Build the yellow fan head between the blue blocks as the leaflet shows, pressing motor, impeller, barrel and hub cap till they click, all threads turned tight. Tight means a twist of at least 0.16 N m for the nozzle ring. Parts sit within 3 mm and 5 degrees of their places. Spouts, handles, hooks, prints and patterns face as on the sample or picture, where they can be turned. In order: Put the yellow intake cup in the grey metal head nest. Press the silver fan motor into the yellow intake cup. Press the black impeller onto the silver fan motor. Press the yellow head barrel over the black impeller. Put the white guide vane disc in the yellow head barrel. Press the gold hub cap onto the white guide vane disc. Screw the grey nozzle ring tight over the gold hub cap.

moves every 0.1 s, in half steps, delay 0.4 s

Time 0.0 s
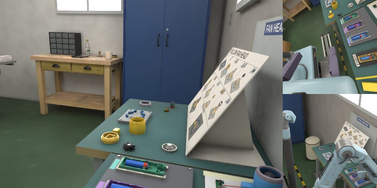C516 R455512296518552584592521467072e398427284

hold
B500502504
B500508514
B500516527
B500524541
B501531553
B503536563
B504541570
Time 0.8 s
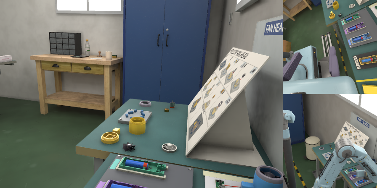C516 R456512300516552584593521470072e398427286

B506543574
B510543575
B512542574
B513540571
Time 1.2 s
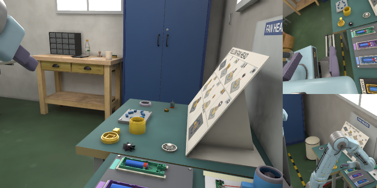C516 R461512331501552586597521485072e405427305

B514534564
B513528554
B511522543
B509515530
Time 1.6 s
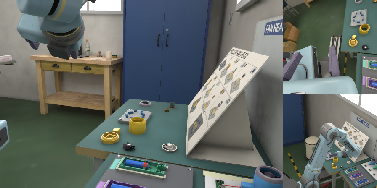C516 R462512373482552584597521507072e413427335

B505508517
hold
hold
hold
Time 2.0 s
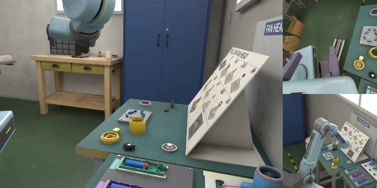C516 R460512401470552580595521522072e418427357

hold
hold
hold
R500500500500498496500
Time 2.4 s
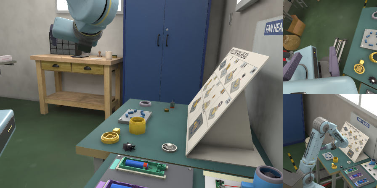C516 R459512403468552579595521524072e418427361

R502500500501494488497
R504502500503484474500
R504504500505476458495
R506504501505466440500
R506504501506456426500
R506506501507450422497
